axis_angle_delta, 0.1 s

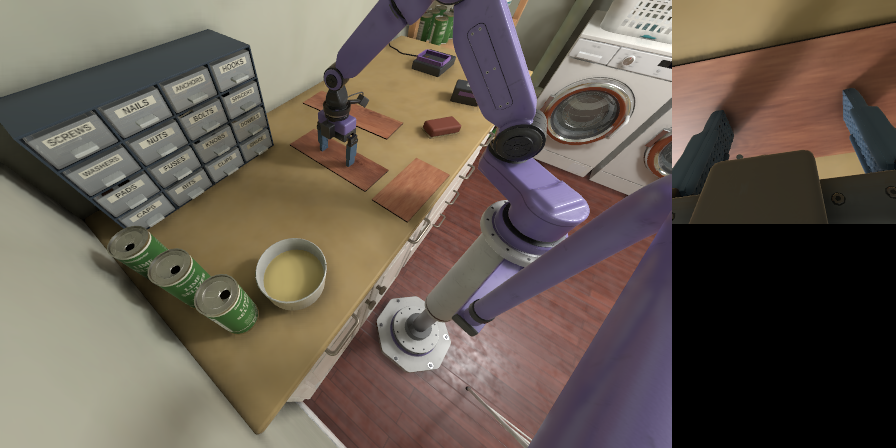R 490 101 17, 0 0 -100, 99 13 0, 94. Camera 35 493 501, 44 -38 -82, -65 -76 0

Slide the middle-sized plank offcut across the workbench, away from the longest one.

position: 0.0 4.4 -0.4; rotation: 0.00 0.00 -1.00 5.4; gripper: 9.4
